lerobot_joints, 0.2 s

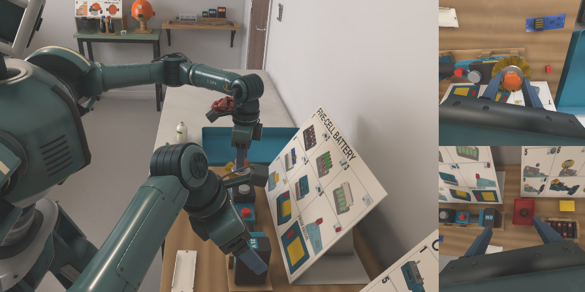R joints 77 58 -64 124 -112 85 48, 473 -200 1078, 52 13 -84, 26 -97 0, 88. L joints 85 34 -80 89 -94 97 -140, 506 157 1009, 0 0 -100, 26 97 0, 44. Torso joints 423. Base. Camera 390 -604 1511, 6 86 -51, 100 -5 4
{"right_j1.pos": 77.0, "right_j2.pos": 57.6, "right_j3.pos": -63.5, "right_j4.pos": 124.4, "right_j5.pos": -111.7, "right_j6.pos": 85.3, "right_j7.pos": 48.0, "right_grip.pos": 80, "left_j1.pos": 85.2, "left_j2.pos": 34.4, "left_j3.pos": -79.8, "left_j4.pos": 89.3, "left_j5.pos": -94.0, "left_j6.pos": 97.4, "left_j7.pos": -140.5, "left_grip.pos": 40, "t1.pos": 423.4, "forward.pos": 0.0, "left.pos": 0.0, "turn_left.pos": 0.0}

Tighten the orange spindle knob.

{"right_j1.pos": 77.1, "right_j2.pos": 57.6, "right_j3.pos": -63.5, "right_j4.pos": 124.5, "right_j5.pos": -111.7, "right_j6.pos": 85.4, "right_j7.pos": 48.1, "right_grip.pos": 80, "left_j1.pos": 87.2, "left_j2.pos": 37.2, "left_j3.pos": -78.6, "left_j4.pos": 94.4, "left_j5.pos": -94.3, "left_j6.pos": 98.2, "left_j7.pos": -135.3, "left_grip.pos": 76, "t1.pos": 423.4, "forward.pos": 0.0, "left.pos": 0.0, "turn_left.pos": 0.0}
